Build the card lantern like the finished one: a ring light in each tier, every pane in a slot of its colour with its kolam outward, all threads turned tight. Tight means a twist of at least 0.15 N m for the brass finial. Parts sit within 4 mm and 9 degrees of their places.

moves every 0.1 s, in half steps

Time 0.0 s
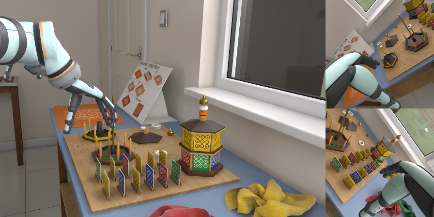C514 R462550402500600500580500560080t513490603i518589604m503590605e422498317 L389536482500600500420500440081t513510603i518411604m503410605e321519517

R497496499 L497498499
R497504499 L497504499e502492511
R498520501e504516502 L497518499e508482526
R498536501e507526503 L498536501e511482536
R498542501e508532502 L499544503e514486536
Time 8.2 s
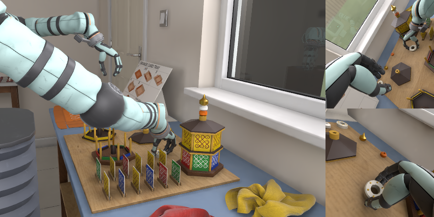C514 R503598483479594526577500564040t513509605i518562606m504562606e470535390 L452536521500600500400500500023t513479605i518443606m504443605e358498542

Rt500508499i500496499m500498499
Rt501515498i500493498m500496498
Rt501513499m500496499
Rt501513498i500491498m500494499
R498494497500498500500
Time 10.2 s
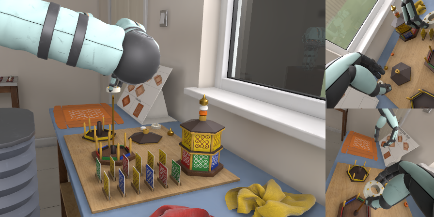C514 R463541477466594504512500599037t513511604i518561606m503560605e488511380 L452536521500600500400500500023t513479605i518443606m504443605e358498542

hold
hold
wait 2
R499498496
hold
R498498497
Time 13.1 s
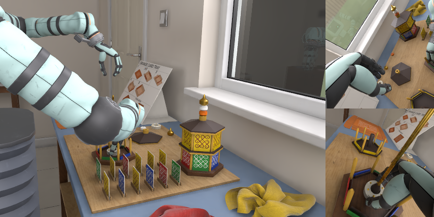C514 R463594478465593509511494599037t513511604i517560605m503560605e471539379 L452536521500600500400500500023t513479605i518443606m504443605e358498542

hold
Rt500509499i500494499m500497499
R499496498t500499500i500499500m500499500
Ri500501500m500501500
Rt500499500i500502500m500502500
R499494496t500499500i500502500m500503500
R501488497t500498500i500503500m500503500
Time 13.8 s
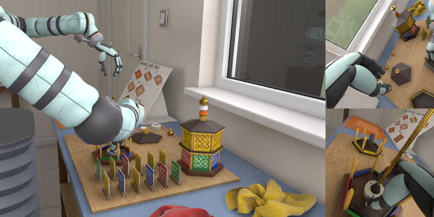C514 R463594478466594509511495599042t513508604i517563606m503563605e471539379 L452536521500600500400500500023t513479605i518443606m504443605e358498542

R499468498t500496500i500508500m500509500
R499444498t500498500i500507500m500509500
R499432498t500501500m501509499
R501432494500502500500t500503500m501502499
R513438484498512497500m500499500
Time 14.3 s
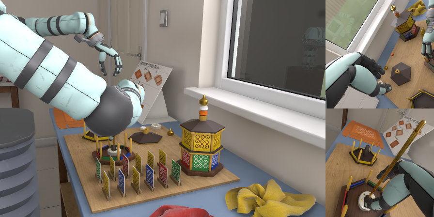C514 R463579477467594509513495599051t513507604i518570606m504572605e476534377 L452536521500600500400500500023t513479605i518443606m504443605e358498542

R532444469497522492500
R554444450495534489500
R570442435494544487500m500499500
R573454421492552484500
R569474412489556483500
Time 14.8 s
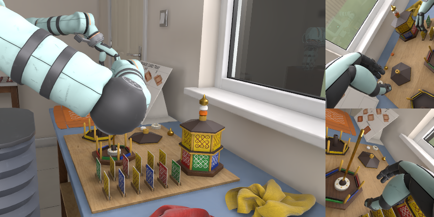C514 R478567463481597514545496589049t513508604i517570606m503570605e483528362 L452536520500600500400500500023t513479605i518443606m504443605e358498542

R563498406486560485500
R563520406484560487500
R577536423483554489500
R591546445485548491500
R592550466486540493500
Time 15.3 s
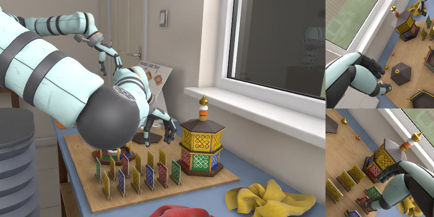C514 R502574441498600505585499552049t513508604i517570606m503570605e481530351 L452536520500600500400500500023t513479605i518443606m504443605e358498542

R582552482488530496500
R554546491493518497500
R527538494496510498500
R508522495
hold
